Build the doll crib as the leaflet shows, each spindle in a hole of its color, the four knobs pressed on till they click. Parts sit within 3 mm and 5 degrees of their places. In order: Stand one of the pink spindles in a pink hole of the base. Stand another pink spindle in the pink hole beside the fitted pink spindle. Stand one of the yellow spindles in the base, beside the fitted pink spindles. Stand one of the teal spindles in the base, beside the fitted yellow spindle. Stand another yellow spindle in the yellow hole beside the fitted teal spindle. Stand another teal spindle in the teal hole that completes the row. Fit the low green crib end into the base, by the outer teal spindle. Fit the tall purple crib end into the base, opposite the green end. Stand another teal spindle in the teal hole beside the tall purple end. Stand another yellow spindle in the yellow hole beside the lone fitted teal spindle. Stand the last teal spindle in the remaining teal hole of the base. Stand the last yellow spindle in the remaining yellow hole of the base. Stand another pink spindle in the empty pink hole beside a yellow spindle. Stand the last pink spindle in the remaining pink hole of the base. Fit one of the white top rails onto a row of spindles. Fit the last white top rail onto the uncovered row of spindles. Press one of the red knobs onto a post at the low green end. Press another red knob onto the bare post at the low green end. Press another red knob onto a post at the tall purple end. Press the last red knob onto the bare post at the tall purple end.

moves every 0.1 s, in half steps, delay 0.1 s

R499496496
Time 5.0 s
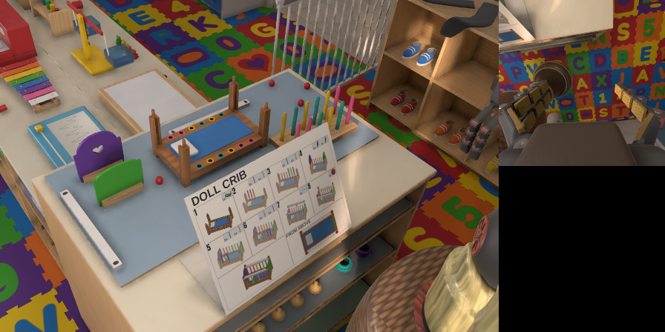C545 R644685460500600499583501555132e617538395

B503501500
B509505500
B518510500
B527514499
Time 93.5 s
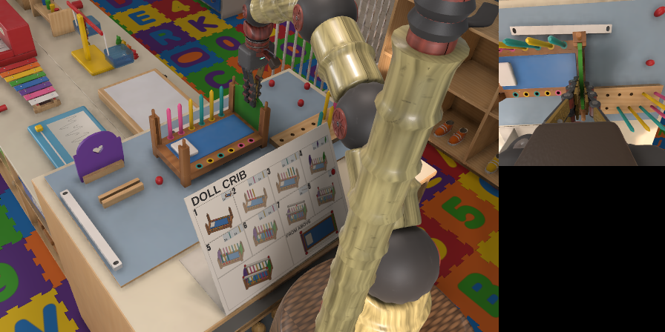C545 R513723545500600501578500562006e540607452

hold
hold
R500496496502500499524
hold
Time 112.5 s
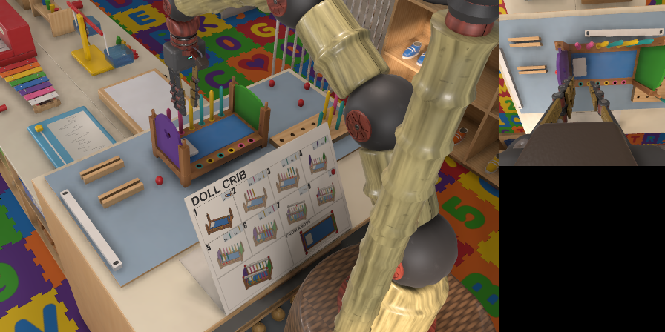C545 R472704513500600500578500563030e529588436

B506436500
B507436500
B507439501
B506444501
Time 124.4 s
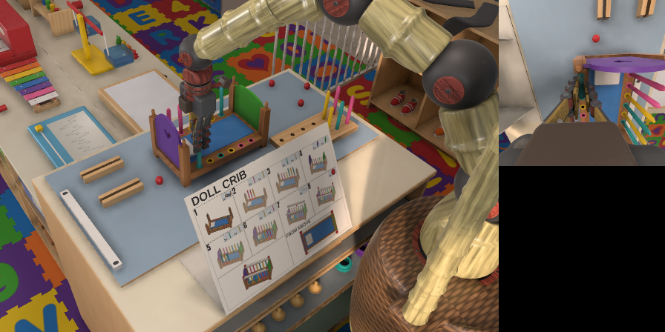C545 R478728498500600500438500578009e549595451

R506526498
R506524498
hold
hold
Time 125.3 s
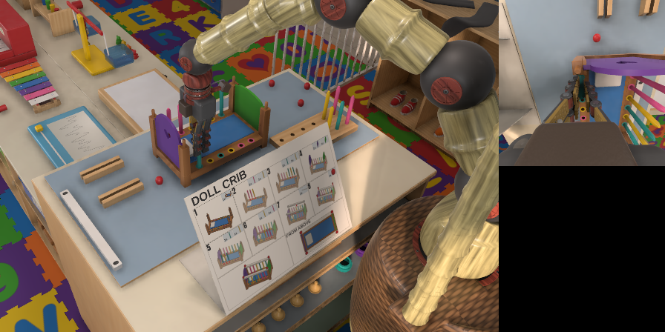C545 R478730498500600500438500578009e547597452

hold
hold
hold
hold
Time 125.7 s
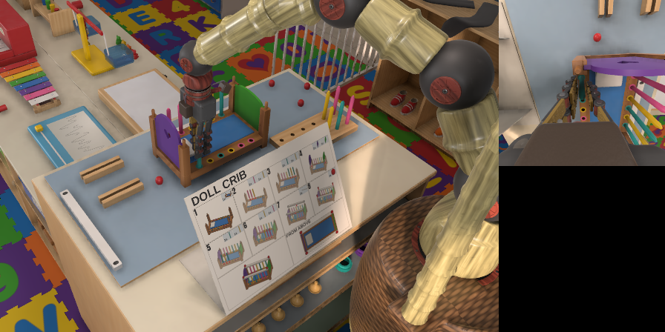C545 R478731498500600500438500578021e548597452

R502494499
R502486499
R503474501
R507460502
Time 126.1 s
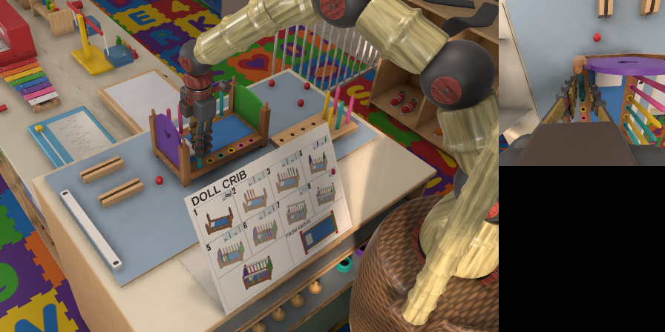C545 R478730498500600500438500578021e548596451

R515454505
R535454515
R558460525500500500509
R577464535
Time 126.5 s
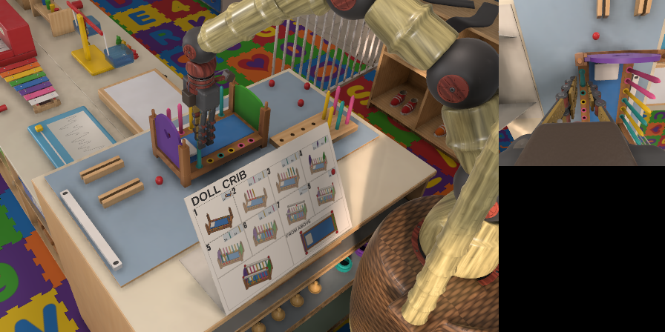C545 R481722500500600500438500578021e552591450

R588468542
R593470544
R595472544
R593474544
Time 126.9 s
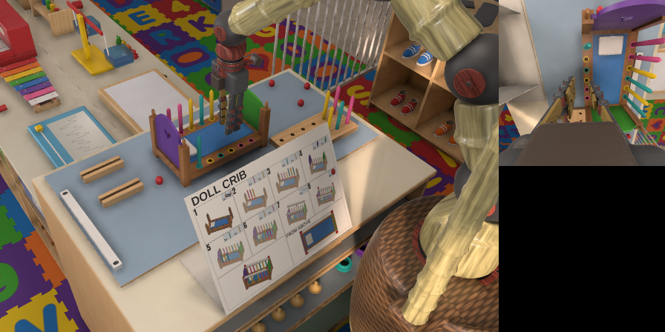C545 R499715508500600500438500578030e564583452

R595476544
R596478546
R596480546
R596484546
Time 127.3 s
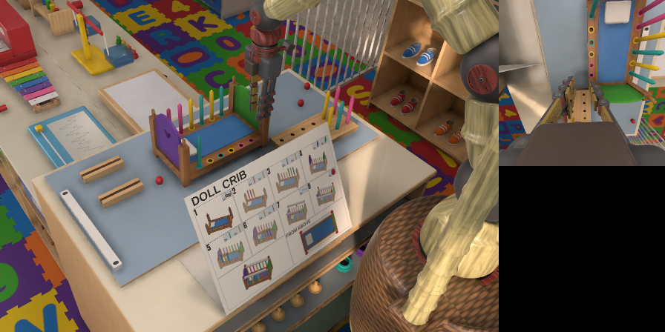C545 R519710518499600500438500578030e575578454

R598488545
R598490545
R598494545
R596502546
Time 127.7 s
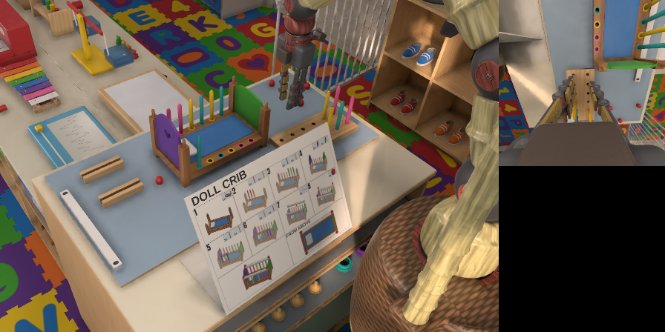C545 R540708528499600500438500578030e585575457

R596508546
R593520544
R588530542
R577548535
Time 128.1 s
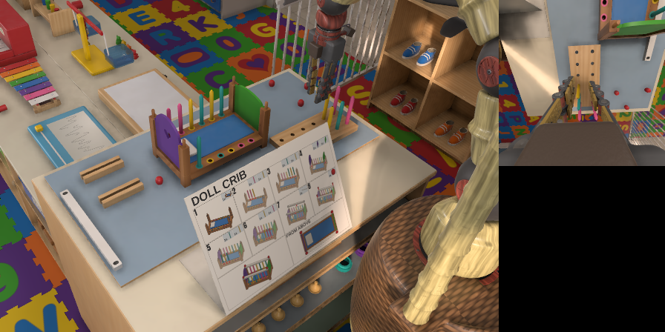C545 R560710538499600499438500578030e594576462

R559560527
R535568513
R512566504
R502558499
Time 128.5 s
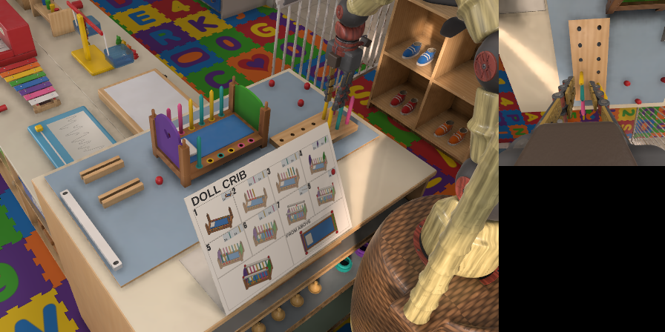C545 R573723545499600499438500578030e597583471

R499550498
R499536498
R499520498502500499500
R501506497
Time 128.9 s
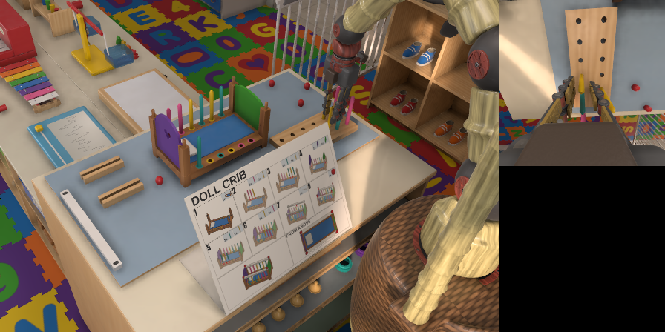C545 R573735545500600499438500578030e596589476

hold
hold
R499496498
hold
